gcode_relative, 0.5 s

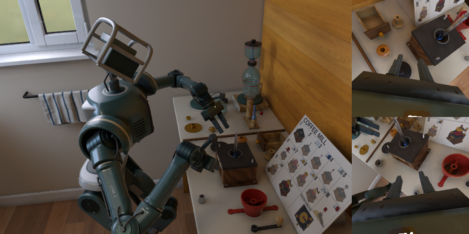R 412 -125 175, 30 63 -71, 85 -52 -10, 45. L 446 191 137, 55 -31 -77, -49 -87 0, 40. Base. Camera 485 -1078 933, -17 85 -50, 98 17 -6

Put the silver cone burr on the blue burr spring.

T1 G91 G1 X-33.6 Y-19.7 Z-85.4 A-6.8 B-1.8 C5.4 S44.7
T2 G91 G1 X55.6 Y54.4 Z-20.5 A-0.4 B-0.3 C6.6 S40.3
